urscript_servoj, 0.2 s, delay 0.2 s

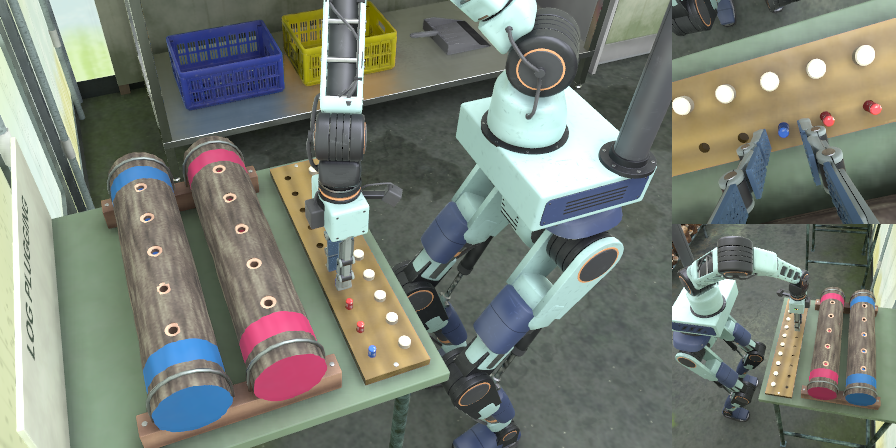R joints -143 -48 -122 127 -65 44 67, 400 75 58, 0 0 -100, 0 100 0, 34. Torso joints 357. Base. Camera 646 746 887, -24 -66 -71, -94 34 0
servoj([-2.4951, -0.8384, -2.1305, 2.2202, -1.1423, 0.7699, 1.1680])
rq_move(193)
set_torso([0.357])
set_base([0.000, 0.000, 0.0000])

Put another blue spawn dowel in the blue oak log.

servoj([-2.4877, -0.8999, -2.1246, 2.2157, -1.2184, 0.7923, 1.2152])
rq_move(241)
